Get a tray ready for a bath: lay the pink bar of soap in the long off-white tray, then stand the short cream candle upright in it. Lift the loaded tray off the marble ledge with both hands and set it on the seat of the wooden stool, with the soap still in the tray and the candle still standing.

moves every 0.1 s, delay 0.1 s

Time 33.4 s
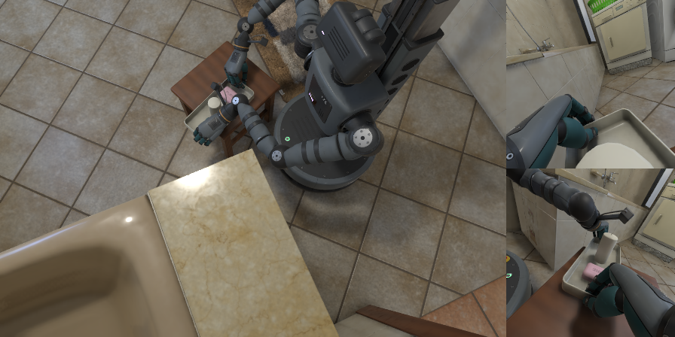C573 R488808434521593469437489423000t516540624i520552625m505552625r488552621l474551609e543737497 L447808379455589497562533571000t515459624i520446626m505447625r489448621l473446609e522768343

R500499499
Lt504464480m500509495r500507496
hold
L501499500500500500500t502477490i500513494m500506497r500505498l501502499
Lt500496499i500502499m501501500r501501500l500501500
Lt500501500i500499500m501499500r501499500l500499500
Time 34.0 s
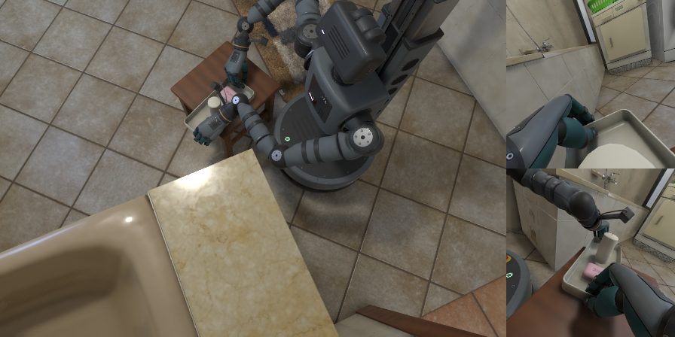C573 R488808434521593469437489423000t516540624i520552625m505552625r488552622l474551608e542737497 L447808379455589498562534571000t515459624i521446626m504447625r488448621l472446609e523768343

Lt500501500i499499500m501499500r500499500l500498500
Lt500501499i499499499m500498499r501498500l500498500
Lt500502499i500498499m500498499r501498500l500498500
Rr500497499 Lt500507500i500493499m500492499r500492499l500492500
Lt500511501i501488500m500489500r499488499l500489500
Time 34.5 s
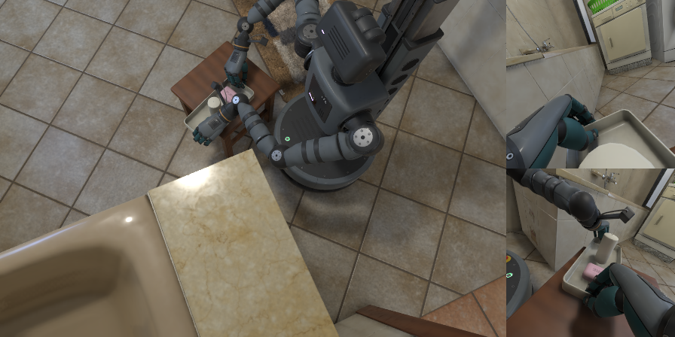C573 R488808434521593469437489423000t516541624i520552625m505552625r488552622l474551608e542737497 L447808379454589497562534571004t515462623i520442625m505444625r489444622l472443609e523768343

L500500499i501491500r499490500
Li501496500l500494500
Lm499499500
Li500501500
Lr499500500
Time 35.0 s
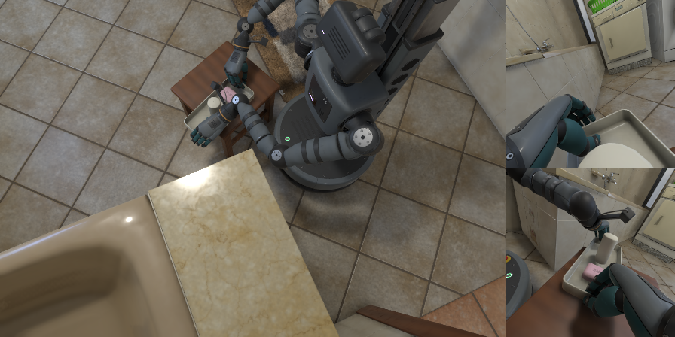C573 R488808434521593469437489423000t516541624i520552625m505552625r488551622l474551608e542737497 L447808379455589497562534571024t515472625i521433625m504433625r488433622l472431609e523768343

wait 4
L500500498
Rm500489494r500496498l498498499
hold
hold
L501499500
R500500500e498498500 L501496500t500501500e500496501
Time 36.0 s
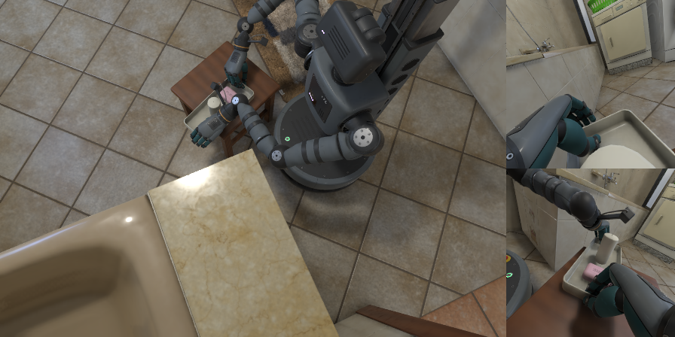C573 R488808434521593470437489423000t515541624i520552625m506552625r487551621l475551608e542737497 L446808379455589497562534571024t515472625i521433625m504433625r487433622l472431609e523768343

Re495494500 L501490500e500490501
Re493491499 L500486500e500486502
Rm499488493l497499500e492489499 L500485500e500485502
Re492489499 L501484500e500485501
Rm500489494l496499500e492490499 L501485499e500485501
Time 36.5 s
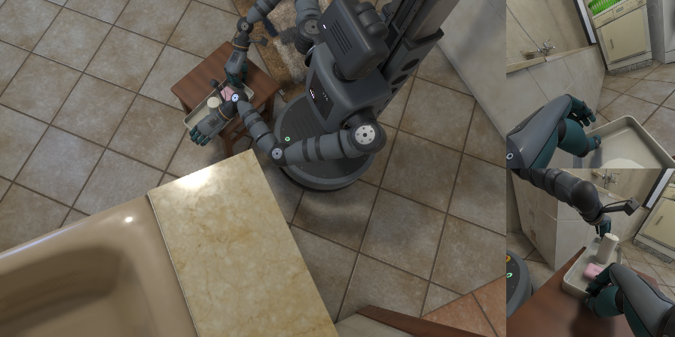C573 R488808434521593470437489423000t515541624i520552625m503552625r487551621l474551608e539732497 L446802379455589497562534571025t515473625i521433625m504433625r487433622l472431609e523760343

R501499501m502492496l497498500e494492499 L500488499e500488501
Re496495499 L501493500e500493501
R501499500
hold
hold
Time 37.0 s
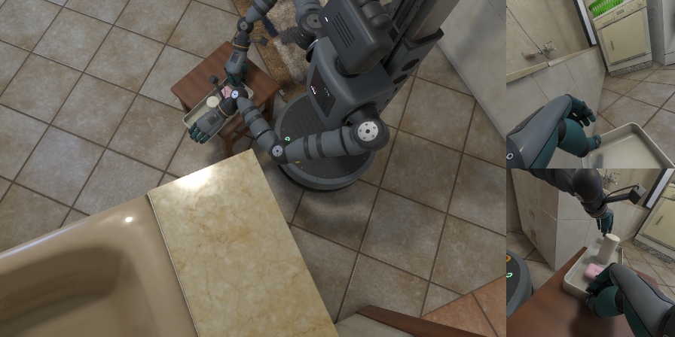C573 R488808434521593470437489423000t515541624i520553625m502552625r487551621l473550609e537729496 L447798379455589497562534571025t515473625i521433625m504433625r487433622l472431609e523757343

hold
R503499505
R506499511m502491495l496498500
R510499517500502499500
R512499521
R514499524499502499500
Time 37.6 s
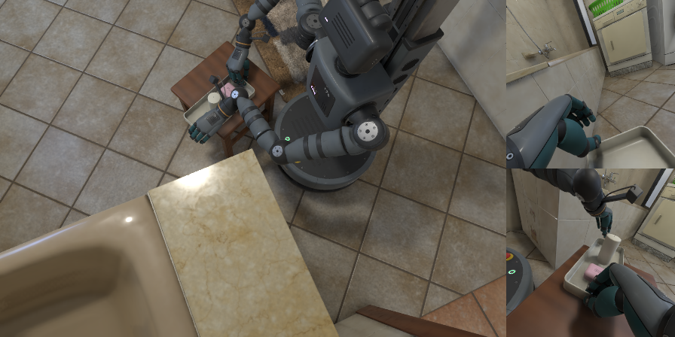C573 R491808440521593470436490424000t515541624i520553625m502552625r487551621l473550609e545729497 L447798379455589497562534571025t515473625i521433625m504433625r487433622l472431609e523757343

R514499524
R512499522500501500500
R510499518500501500500
R508499514500501499500
R506499510
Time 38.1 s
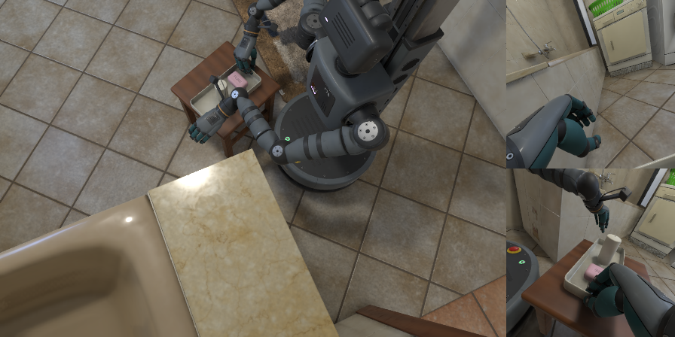C573 R498808451520593469435489425000t515541624i520553626m502552625r487550621l473549609e555730496 L447798379455589497562534571025t515473625i521433625m504433625r487433622l472431609e523757343

R504499506t507537478i499478489m502490495r501497499l497498500
hold
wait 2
R500499499
Rt504530485i498484493m502493496r500498499l498499500
Rt501511496i500494498m501498499r500499500l499500500
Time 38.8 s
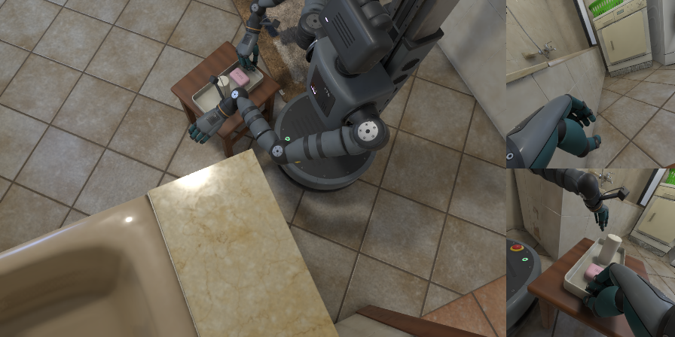C573 R499808453521593469435489425000t516541624i521553626m503551625r488550621l473549609e556730496 L447798379455589497562534571025t515473625i521433625m504433625r487433622l472431609e523757343

Rt500499500i501501500m499500500r500501500l500501500
Rm499501500r500501500l500502500
Rt500499500i501502500m499502500r500502500l500502500
Rt500499500i501502500m500503500r500503500l500503500
Rt500495500i500506500m500507500r500508500l501504499
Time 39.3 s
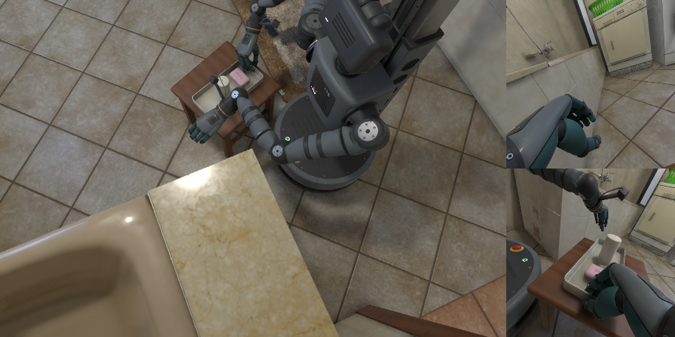C573 R499808453521593469434489425003t515538624i521556626m502554625r487552622l473551609e555730496 L447798379455589497562534571025t515473625i521433625m504433625r487433622l472431609e523757343

R501500500t500490500i500508500m501510500r500511500l499513500
Rt500492500l499510500
Rt500496500r500506500l500508500
Rm501501500l500505500
hold
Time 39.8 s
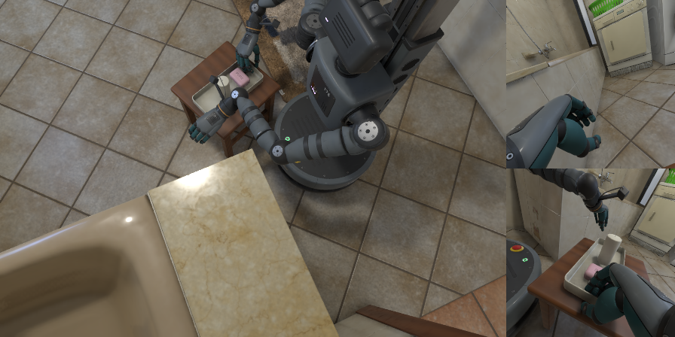C573 R499808453521593469434490425020t515529624i521564626m503564625r487564621l473564609e555730496 L447798379455589497562534571025t515473625i521433625m504433625r487433622l472431609e523757343

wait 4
R500499499
hold
hold
hold
R501498500 L500498499
R501493500e500494500 L500492499e500493501
R501485499e500486500 L501485500e500485502
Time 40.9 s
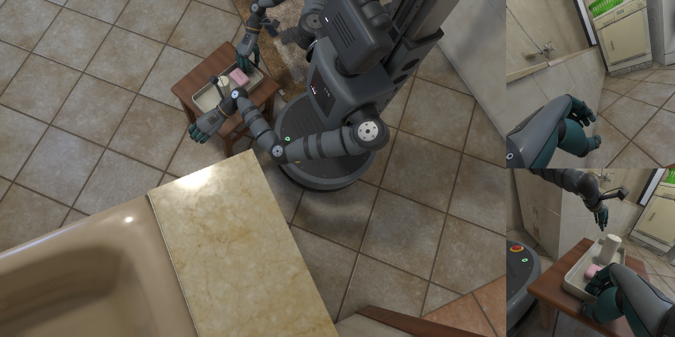C573 R499808453521593469434490425020t515529624i521564626m504564625r487565621l473566609e556729496 L446797379455589497562534571025t515473625i521433625m504433625r487433622l472431609e523756343

R500479499e500480500 L501479500e500480502
R500474500e501478500 L501474500e499478501
R501475500e501478500 L501474500e499478500
R501479500e500480500 L501478500e500479501
R500478500e499479500 L500478499e500479501
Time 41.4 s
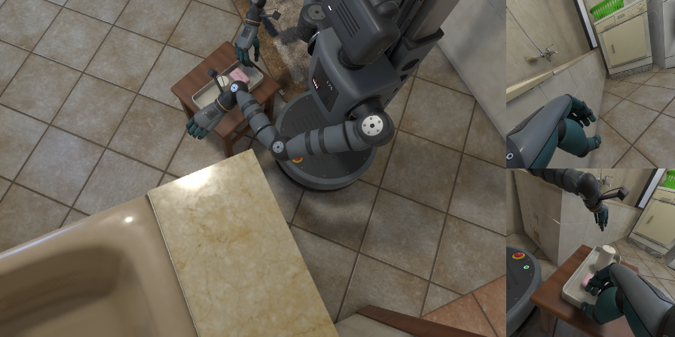C573 R499795453521593469434490425020t515529624i521564626m504564625r487565621l473566609e556717496 L447784379455589497562534571025t515473625i521433625m504433625r487433622l472431609e522744342

R501479500e499479500 L500479500e500479501
R501480500e499481500 L501481500e500480502
R500480500e499480500 L501480500e500480502
R501480500e499480500 L501480500e500480501
R501484499e498483500 L501484500e500481502
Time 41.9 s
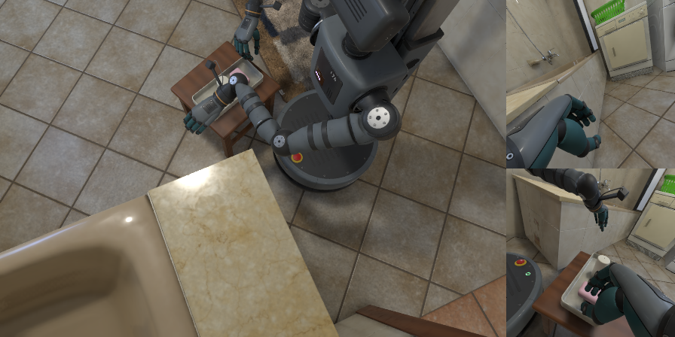C573 R499784453521593469434489425020t515529624i521564626m504564625r487565621l473566609e556705496 L446773379455589497562534571025t515473625i521433625m504433625r487433622l472431609e523733342

R501491499e497490500 L501491499e501488502
R500498500
hold
hold
hold
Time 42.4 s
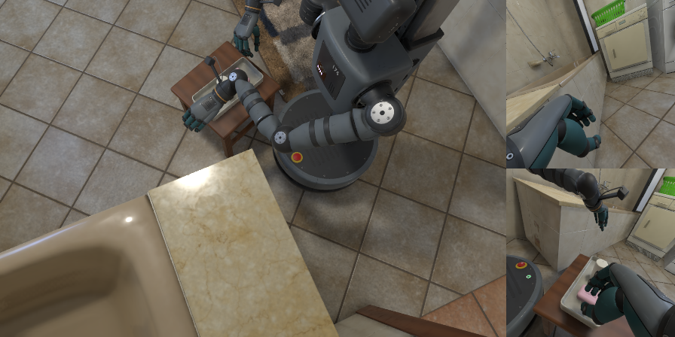C573 R499781453521593469434490425020t515529624i521564626m504564625r487565621l473566609e555703496 L447770379455589497562534571025t515473625i521433625m504433625r487433622l472431609e523730343

hold
hold
hold
hold
hold
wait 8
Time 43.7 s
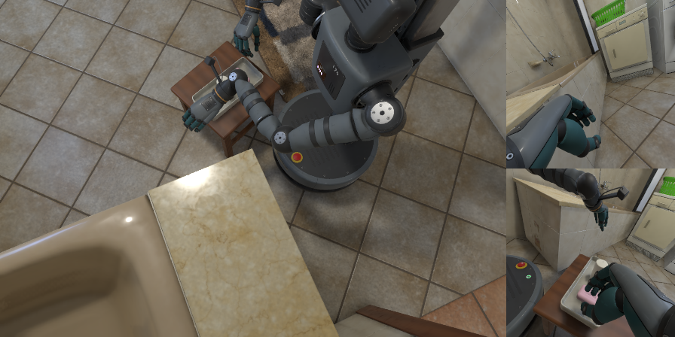C573 R499781453521593469434490425020t515529624i521564626m504564625r487565621l473566609e555703496 L447770379455589497562534571025t515473625i521433625m504433625r487433622l472431609e523730343

done
